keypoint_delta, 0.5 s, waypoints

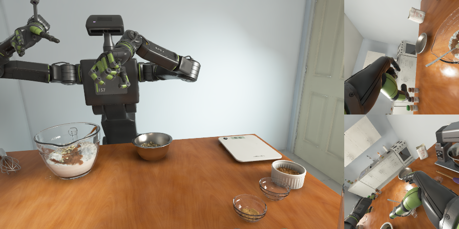R -454 -41 783, 78 40 -48, -57 13 -81, 96, tips 15 -12 123, 21 106 124, 4 106 125, -13 107 122, -28 104 102. L -170 95 614, 29 76 -59, 68 27 68, 25, tips 16 -19 107, 16 -75 108, 10 -42 74, -16 -37 67, -24 -40 58. Camera 383, -1 28 96, 100 2 0

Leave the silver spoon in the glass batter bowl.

R498501499 L498501499498498498504501504t500501501i499500500m504498500r497498499l502500501
